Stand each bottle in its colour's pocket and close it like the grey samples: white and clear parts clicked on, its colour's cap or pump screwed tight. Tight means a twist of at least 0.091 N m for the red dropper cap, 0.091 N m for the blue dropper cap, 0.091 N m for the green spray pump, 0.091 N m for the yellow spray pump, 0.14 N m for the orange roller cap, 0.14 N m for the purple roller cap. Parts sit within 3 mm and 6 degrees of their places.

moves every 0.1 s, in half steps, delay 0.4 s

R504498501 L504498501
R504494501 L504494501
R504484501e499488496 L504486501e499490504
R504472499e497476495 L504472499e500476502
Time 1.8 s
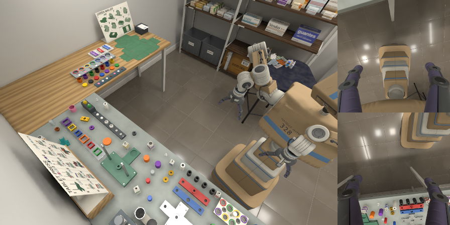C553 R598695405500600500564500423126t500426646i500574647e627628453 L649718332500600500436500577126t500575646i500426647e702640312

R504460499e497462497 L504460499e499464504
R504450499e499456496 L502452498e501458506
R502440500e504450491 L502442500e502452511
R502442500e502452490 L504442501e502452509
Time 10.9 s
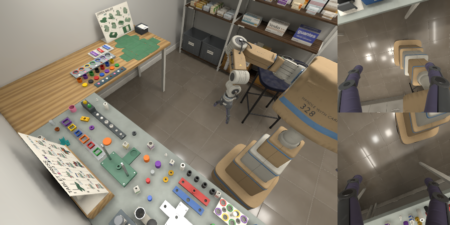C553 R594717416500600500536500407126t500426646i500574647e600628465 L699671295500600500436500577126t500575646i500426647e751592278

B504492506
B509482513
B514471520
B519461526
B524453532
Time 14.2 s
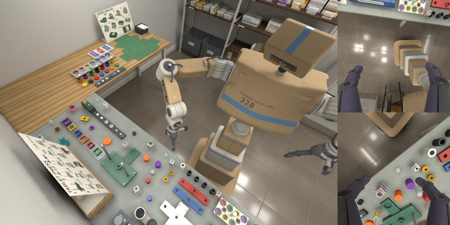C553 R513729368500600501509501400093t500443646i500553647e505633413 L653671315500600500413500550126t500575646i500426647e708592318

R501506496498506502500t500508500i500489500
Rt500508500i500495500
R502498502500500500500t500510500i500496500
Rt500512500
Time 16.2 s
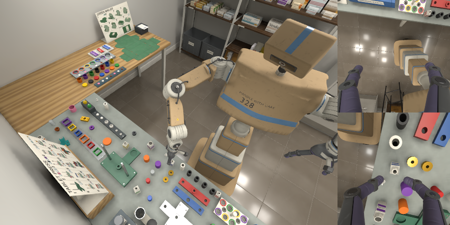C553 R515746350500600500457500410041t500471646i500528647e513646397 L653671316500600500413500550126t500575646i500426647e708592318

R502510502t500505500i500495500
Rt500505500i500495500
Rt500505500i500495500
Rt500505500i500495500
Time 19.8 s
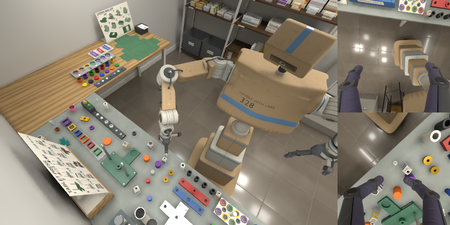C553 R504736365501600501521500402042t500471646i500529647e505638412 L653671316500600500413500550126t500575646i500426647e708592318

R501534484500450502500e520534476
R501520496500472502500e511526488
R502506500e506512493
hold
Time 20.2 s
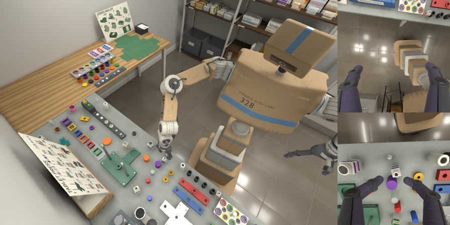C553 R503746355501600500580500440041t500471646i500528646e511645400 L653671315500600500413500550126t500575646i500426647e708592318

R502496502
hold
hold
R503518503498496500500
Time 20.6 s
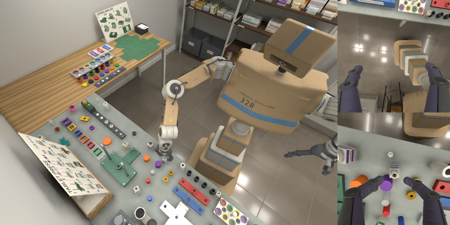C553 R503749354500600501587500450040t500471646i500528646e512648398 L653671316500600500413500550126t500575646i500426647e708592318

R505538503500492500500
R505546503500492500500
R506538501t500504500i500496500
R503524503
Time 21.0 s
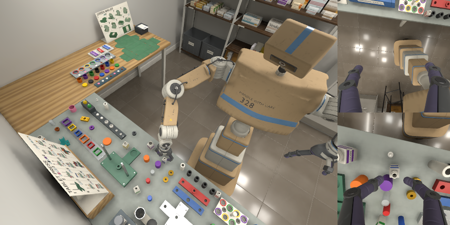C553 R503749354500600500587500450040t500471646i500528646e512648398 L653671316500600500413500550126t500575646i500426647e708592318

Rt500504500
R502500502t500504500i500496500
Rt500504500i500496500
Rt500504500
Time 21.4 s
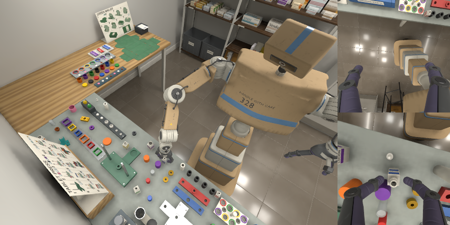C553 R504758354500600500589500454037t500473646i500527646e514653397 L653671315500600500413500550126t500575646i500426647e708592318

R502496502t500504500i500496500
Rt500504500i500496500
Rt500504500
Rt500502499i500497499
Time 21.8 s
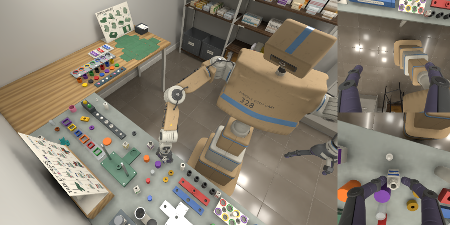C553 R504759354500600500589500454028t500478646i500522646e514655396 L653671316500600500413500550126t500575646i500426647e708592318

R502492502t500505498i500491497
R503470507t500508497i500486495
R503442515500502500500
R504418540500508500500t500510497i500486496
R504408566500516500500
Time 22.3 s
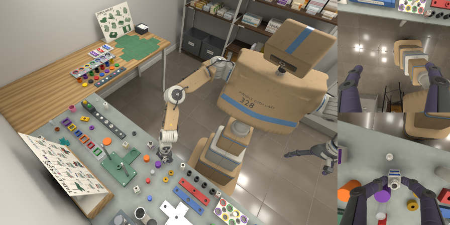C553 R504759354500600500589500454023t500481646i500520646e514654396 L653671316500600500413500550126t500575646i500426647e708592318

R508412588500520500500e458440591
R510424594500520500500i500486495
R511442582502516498500
R508460557502510498500
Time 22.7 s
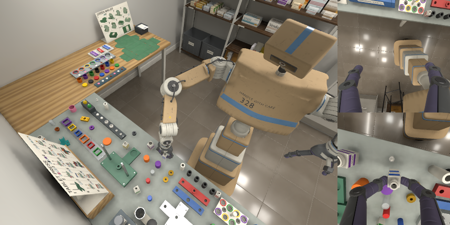C553 R504747359500600500587500451021t500481646i500519646e510647402 L653671315500600500413500550126t500575646i500426647e708592318

R506476530
R504490511
hold
hold
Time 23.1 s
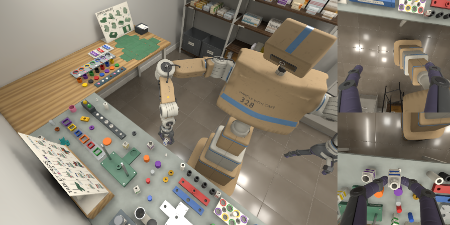C553 R505733375500600499580500440021t500482646i500519646e502638421 L653671316500600500413500550126t500575646i500426647e708592318

hold
hold
hold
hold
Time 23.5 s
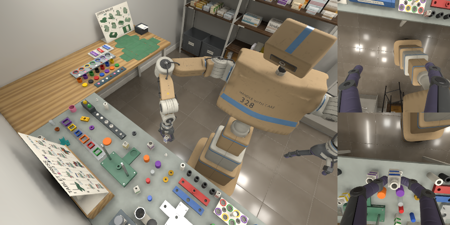C553 R506731378500600500580500440021t500482646i500519646e501636425 L653671315500600500413500550126t500575646i500426647e708592318

hold
B501498501
B502492502
R502498500 B504483504
B506474506
B508466508
B509457509
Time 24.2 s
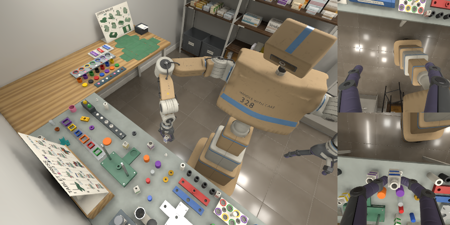C553 R505731378500600500580500440021t500482646i500519646e501636425 L653671316500600500413500550126t500575646i500426647e708592318

B511449511
B513443513
B515438514
B516433515
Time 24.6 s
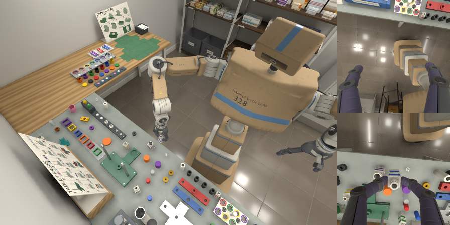C553 R495731378500600500581500441021t500482646i500519646e491637425 L643671319500600500412500548126t500575646i500426647e700592322

B517430516
B517427516
B517427516
B517428516
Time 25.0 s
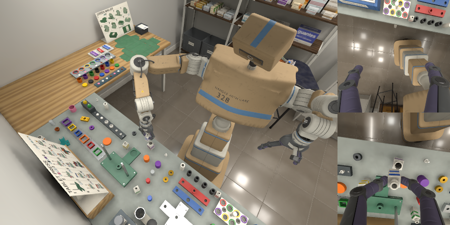C553 R473731380500600500583500444021t500482646i500519646e469636427 L623671326500600500411500545126t500575646i500426647e681592331

B517429516
B516432515
B515435515
B514441514
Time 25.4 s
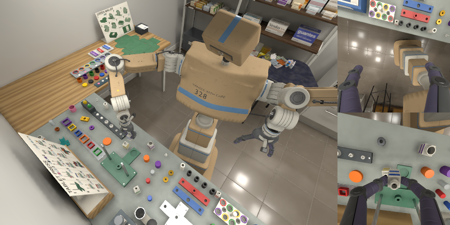C553 R445731381500600500585500448021t500482646i500519646e440636428 L598671335500600500409500541126t500575646i500426647e656592341

B512448512
B511454510
B509461508
B507470507
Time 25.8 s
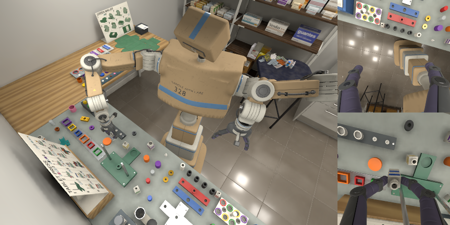C553 R419732381500600500588500452021t500482646i500519646e411636427 L574671341501600500407500537126t500575646i500426647e631592350

B504479505
B502488503
hold
hold
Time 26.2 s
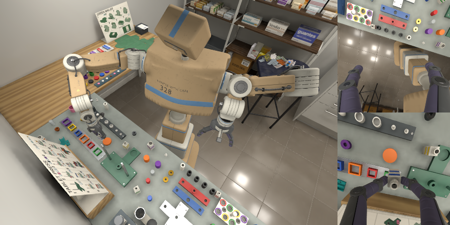C553 R403731380500600500589500454021t500482646i500519646e392636426 L558671344500600500406500534126t500575646i500426647e614592356

hold
hold
hold
hold
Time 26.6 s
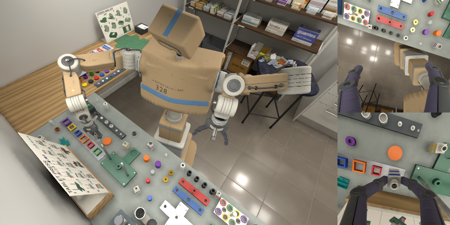C553 R399731380500600500589500455021t500482646i500519646e386636425 L555671345500600500406500533126t500575646i500426647e609592358

hold
hold
R479502512498502500500
R450506524496504499500
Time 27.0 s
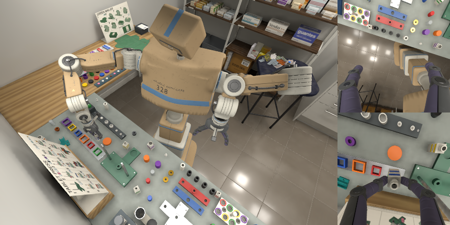C553 R399731380500600500589500455021t500482646i500519646e386636425 L555671345500600500406500534126t500575646i500426647e608592358

R422508540494508499500
R405506553492510500500
R395506559488514499500
R393510561488516499500
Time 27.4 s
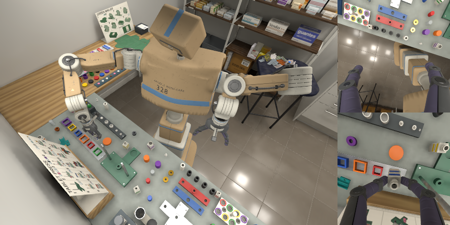C553 R396732381500600499589499454021t500482646i500519646e386637427 L555671345500600500406500534126t500575646i500426647e609592358

R399522560488516497500
R404534557488516497500
R413548553488514499500
R427558545490512500500
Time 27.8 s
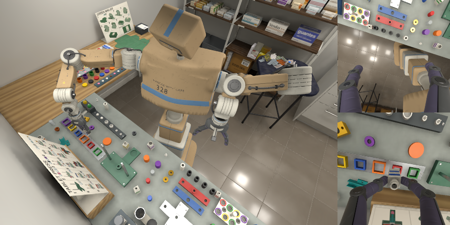C553 R376734391501600492585495447021t500482646i500519646e382640442 L555671345500600500406500534126t500575646i500426647e609592358

R450558532492508500500
R474548517496506501500
R495526505
R502508502
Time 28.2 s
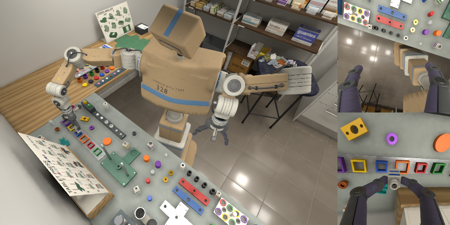C553 R357743402502599484579489439021t500482646i500519646e381644453 L555671345500600500406500533126t500575646i500426647e609592358

hold
hold
hold
hold
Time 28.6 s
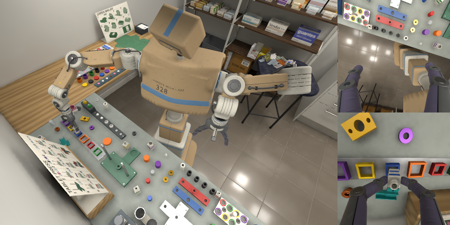C553 R351751405502598482577487437021t500482646i500519646e381649451 L555671345500600500406500534126t500575646i500426647e609592358

R504496499
hold
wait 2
R502496500
R500500500500498498500
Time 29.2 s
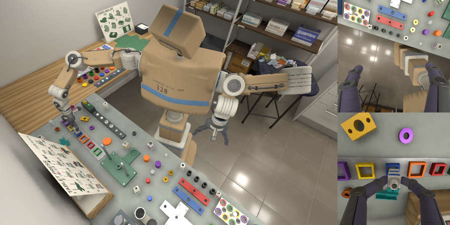C553 R351751405502598482576487437021t500482646i500519646e381649451 L555671345500600500406500534126t500575646i500426647e609592358

R498506498501496496500
R500508498
R502506502
R503502507
R503500507504500501500
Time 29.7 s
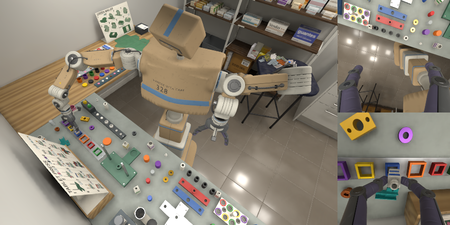C553 R351752405502598482577487437021t500482646i500519646e381649450 L555671345500600500406500534126t500575646i500426647e609592358

R504502501510500502500
R504504493516500501500
R504506493518500502500
R504506493518500502500
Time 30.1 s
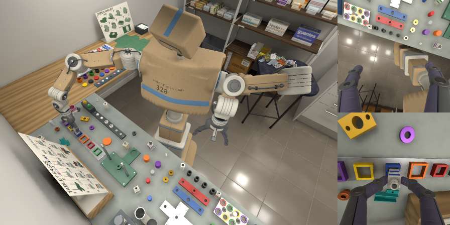C553 R351754405504598482577486438021t500482646i500519646e381650448 L555671345500600500406500534126t500575646i500426647e609592358

R504506493518500504500
R503504495514500503500
R504506499
R504506501
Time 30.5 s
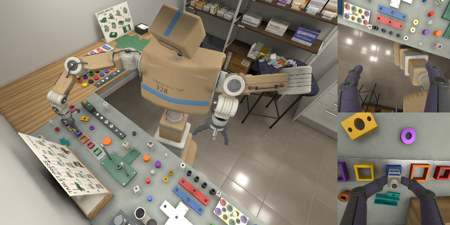C553 R351755404503600491577492437021t500482646i500519646e382651441 L555671345500600500406500534126t500575646i500426647e609592358

hold
R504498501
hold
hold
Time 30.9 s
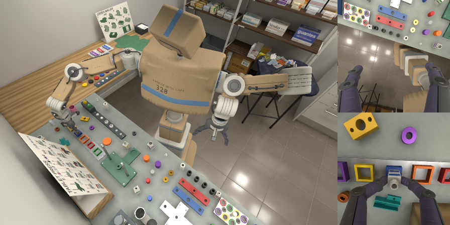C553 R351757403502600501578499437021t500482646i500519646e384654433 L555671345500600500406500534126t500575646i500426647e609592358

Rt500505498i500491497
R504496501t500501500i500498500
Rt500498500i500502500
R502490500t500497500i500504500
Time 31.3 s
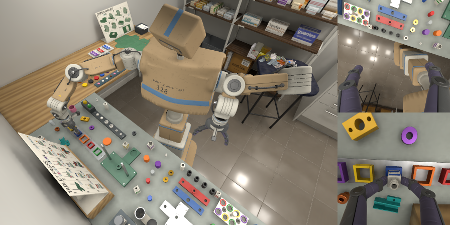C553 R351758403502600501578499437021t500482646i500519646e384654433 L555671345500600500406500534126t500575646i500426647e609592358

R502468500t500496500i500505500
R504444501
R516440499t500497500
R535448499t500494500i500505500
R569462493t500490500i500509500
R604472484
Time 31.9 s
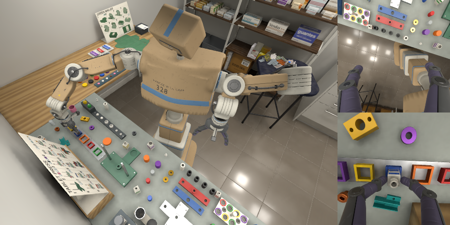C553 R351756403502600501578499437028t500478646i500522646e384653433 L555671345500600500406500534126t500575646i500426647e609592358

R625482480i500506500
R636488478
R638494477
R636496476500502498500
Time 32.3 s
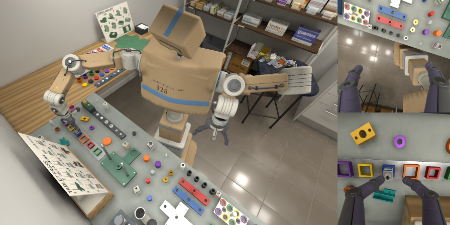C553 R358746402501600500578499437040t500471646i500527646e382646441 L555671345500600500406500534126t500575646i500426647e609592358

R639494475
R638494477e518504426
R636496476500500500500e525500411
R637496474
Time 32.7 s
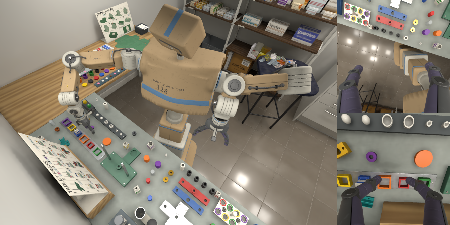C553 R387743396501600500577500437050t500466646i500533646e382645440 L555671345500600500406500533126t500575646i500426647e609592358

R635496474
R637494474
R636496476
R638498479500502500500e591508391
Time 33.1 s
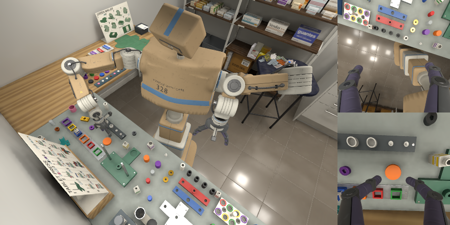C553 R411743392501600500577500436051t500466646i500533646e385646429 L555671345500600500406500534126t500575646i500426647e608591357

R636500478e607498396
R638502479e617498407
R636504478e621506424
R625510482
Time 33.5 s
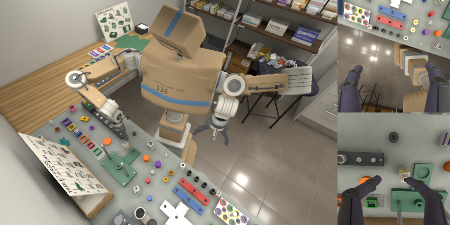C553 R442743385500600501577500436051t500466646i500533646e402649401 L555671345500600500406500534126t500575646i500426647e608592358

R597516486
R561522493498500500500
R529516496
hold
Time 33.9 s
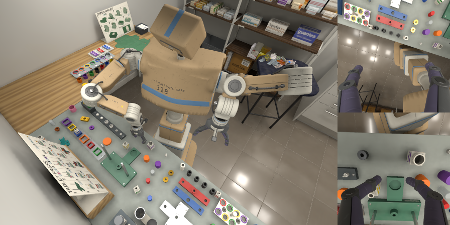C553 R469744380500600501576501436051t500466646i500533646e426650384 L555671345500600500406500534126t500575646i500426647e608592358

hold
hold
hold
hold
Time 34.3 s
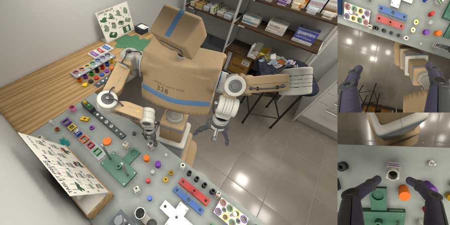C553 R481748378499600500576501435051t500466646i500533646e435654382 L555671345500600500406500534126t500575646i500426647e608592358

R497498503
R495498505
hold
hold
hold
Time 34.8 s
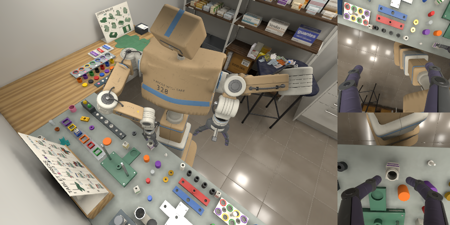C553 R481748378500600500576500436051t500466646i500533646e434654382 L555671345500600500406500534126t500575646i500426647e609592358

R501520506500506500500
R500540508500510500500
R501548506
R499538504t500505500i500495500
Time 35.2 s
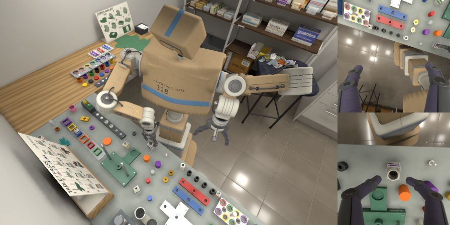C553 R480748379500600500576500435051t500466646i500533646e434654382 L555671345500600500406500533126t500575646i500426647e609592358

R500524502
Rt500505500
Rt500505500i500495500
R497498503t500505500i500495500
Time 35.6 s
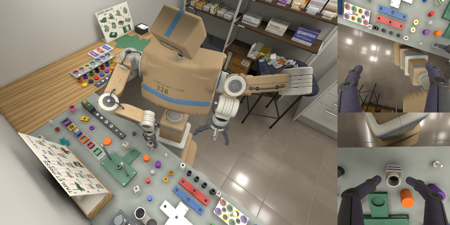C553 R481755379500600500573501432050t500466646i500533646e435660383 L555671345500600500406500534126t500575646i500426647e609592358

Rt500505500i500495500
Rt500505500i500495500
R500498502t500502499i500498499
Rt500505498i500492498
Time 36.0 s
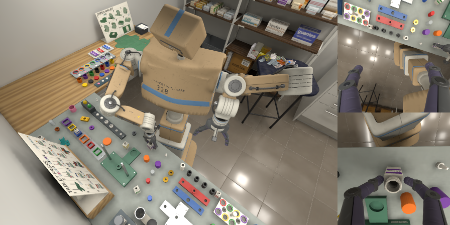C553 R481758379500600500574500432038t500473646i500527646e435661384 L555671345500600500406500534126t500575646i500426647e609592358

Rt500508497i500487496
R500494502t500510497i500485496
R495476503t500510497
R487454503
R467430501500498500500i500486496e461442500
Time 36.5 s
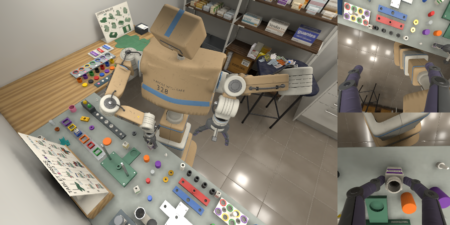C553 R481758379500600500574500432033t500476646i500525646e435661384 L555671345500600500406500534126t500575646i500426647e609592358

R444416502500496500500
R422416501500494500500e426416521
R405424502500494500500e415414535
R393446503502492500500e409434550
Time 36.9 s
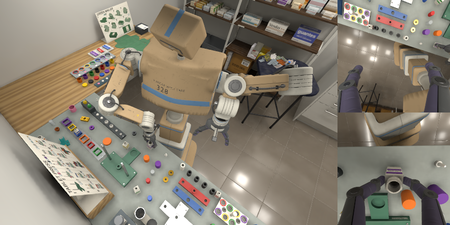C553 R479752379500600500574500432031t500476646i500524646e431655383 L555671345500600500406500534126t500575646i500426647e609592358

R385466504502492500500e406460564
R378480504502492500500
R375484501500494500500
R378490504500494500500
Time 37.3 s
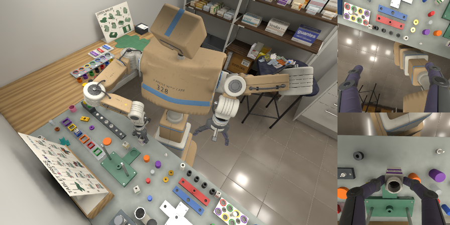C553 R465737379500600499576499435031t500476646i500524646e419642387 L555671345500600500406500534126t500575646i500426647e609591357

R390492505500494502500
R413494506
R438496503500498502500
R467496501
